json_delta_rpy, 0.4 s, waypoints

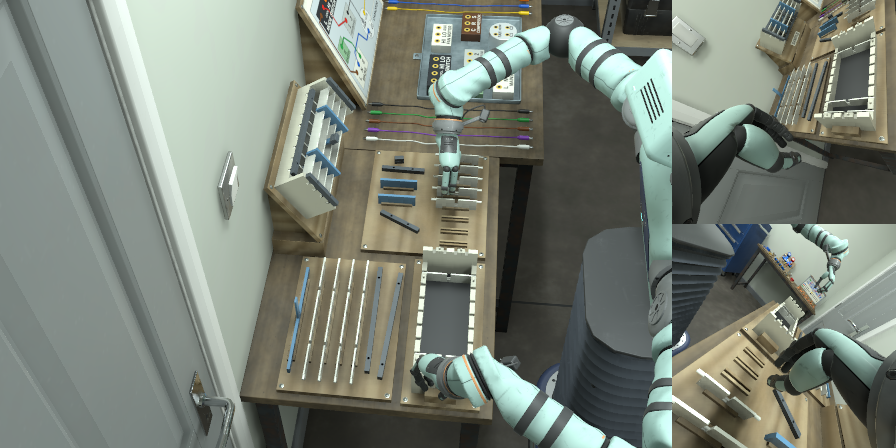R 480 -199 97, 1 20 -98, 0 98 20, 14, tips 13 26 105, 17 52 105, 3 53 105. L 478 346 189, 0 0 -100, -77 64 0, 18, tips 13 -24 105, 18 -54 105, 4 -55 105. Base. Camera 462 1104 1523, 13 -63 -76, -99 -14 -6

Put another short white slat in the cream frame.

{"right": {"position": {"x": 0.1, "y": -27.5, "z": -49.4}, "rotation": {"roll": -0.1, "pitch": 0.3, "yaw": 0.1}, "grip": 0.18, "thumb": {"thumb_x": 0.1, "thumb_y": -0.3, "thumb_z": 0.0}, "index": {"index_x": 0.1, "index_y": -0.7, "index_z": 0.0}, "middle": {"middle_x": 0.0, "middle_y": 0.6, "middle_z": 0.1}}, "left": {"position": {"x": 0.1, "y": 0.1, "z": -0.1}, "thumb": {"thumb_x": 0.1, "thumb_y": 0.3, "thumb_z": 0.1}, "index": {"index_x": 0.0, "index_y": -0.2, "index_z": 0.1}, "middle": {"middle_x": 0.0, "middle_y": -0.2, "middle_z": 0.1}}}
